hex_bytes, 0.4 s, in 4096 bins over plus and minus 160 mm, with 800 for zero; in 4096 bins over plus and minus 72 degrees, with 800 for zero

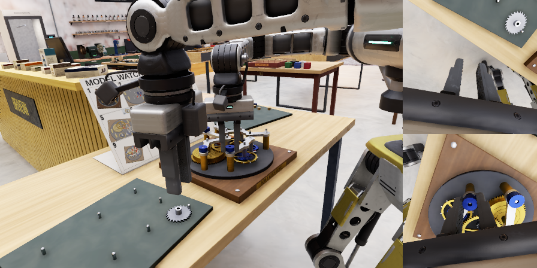R 51 265 597, 0 100 0, -100 0 5, 21. L -47 196 334, 0 100 0, 39 0 92, 22. Base. Camera 363, -3 36 93, 100 7 0

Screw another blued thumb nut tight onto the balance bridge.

8008008008007FF808AB3800800800800800800CC5800800800
